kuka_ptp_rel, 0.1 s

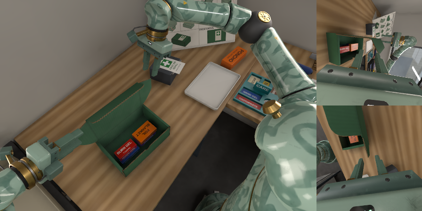R joints 124 35 -96 75 -98 108 -77, 595 -175 225, 3 28 -96, 99 -11 0, 34. L joints 82 45 -45 84 -82 87 2, 586 157 238, 8 -92 -39, -17 -39 90, 34. Torso joints 229. Base. Camera 261 198 724, 36 -44 -82, -80 -60 -2

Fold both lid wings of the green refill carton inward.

L: PTP_REL {A1 3.38, A2 -0.32, A3 -2.43, A4 -1.96, A5 -2.53, A6 3.60, A7 -7.24}
